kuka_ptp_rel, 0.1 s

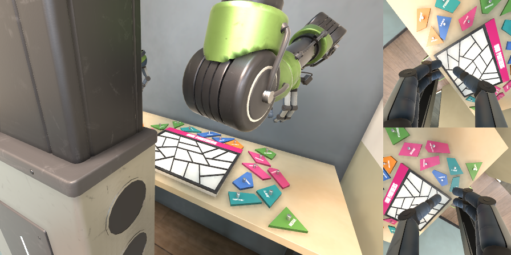R joints 22 -17 130 35 -91 125, 374 -268 1089, 0 0 -100, -76 -65 0, 21, tips 0 -20 145, 12 18 146, -12 18 146. L joints 22 -17 129 35 -91 125, 375 272 1086, 0 0 -100, 76 -65 0, 21, tips 0 20 146, 12 -18 147, -12 -18 147. Torso joints 845. Base. Camera -247 -246 1267, 85 35 -40, 41 -91 8

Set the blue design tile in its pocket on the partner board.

R: PTP_REL {A1 0.11, A2 -0.10, A3 0.10, A4 0.06, A5 -0.03, A6 -0.09}
R: GRIP(21.1)
L: PTP_REL {A1 0.02, A2 -0.12, A3 0.14, A4 0.01, A5 0.01, A6 -0.03}
L: GRIP(21.3)
SET_base({forward 14.6, left 9.4, turn_left -0.90})
